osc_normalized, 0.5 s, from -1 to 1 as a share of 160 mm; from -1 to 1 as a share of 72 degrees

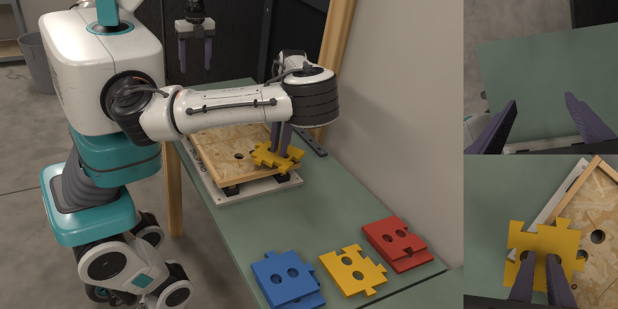R 430 -199 92, 0 -1 -100, -39 92 -1, 17. L 422 314 131, 0 0 -100, 99 -11 0, 80. Base. Camera -125 -842 707, 42 68 -60, 87 -50 5

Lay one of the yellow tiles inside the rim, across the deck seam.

[0.044, 0.754, -0.029, -0.001, 0.007, -0.324, 0.76, 0.000, 0.000, 0.000, 0.000, 0.000, 0.000, -0.26, 0.000, 0.000, 0.000]
